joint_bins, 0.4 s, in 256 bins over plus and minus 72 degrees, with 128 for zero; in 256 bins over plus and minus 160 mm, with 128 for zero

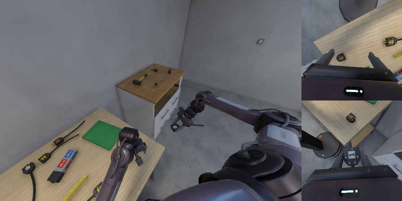R joints 26 76 -39 85 -70 22 12, 434 -382 978, 10 56 -82, 99 -17 0, 50. L joints 9 -5 -45 104 5 -114 40, 372 -57 988, 0 0 -100, 0 100 0, 110. Torso joints 861. Base. Head -26 40. Camera 132 -41 1582, 69 -33 -65, -44 -90 0

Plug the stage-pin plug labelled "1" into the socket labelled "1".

128 128 128 128 128 128 128 92 128 128 128 128 128 128 128 255 99 128 128 128 128 128
